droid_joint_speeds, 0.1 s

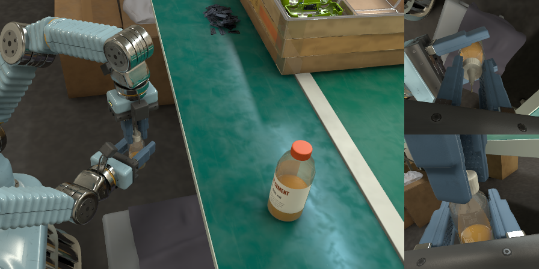R joints -17 5 2 137 139 38 11, 486 14 699, 67 74 -9, 74 -67 0, 43. L joints -21 33 32 62 -30 104 -24, 474 -1 748, -1 -1 -100, 94 33 -1, 24. Torso joints 141. Camera 450 -718 1435, 17 70 -69, 98 -20 4

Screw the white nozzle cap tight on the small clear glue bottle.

[0.00, 0.00, 0.00, 0.00, 0.00, 0.00, 0.00, 0.68, 0.17, 0.06, 0.32, 0.01, -0.16, 0.06, -1.77, 0.86, 0.000]
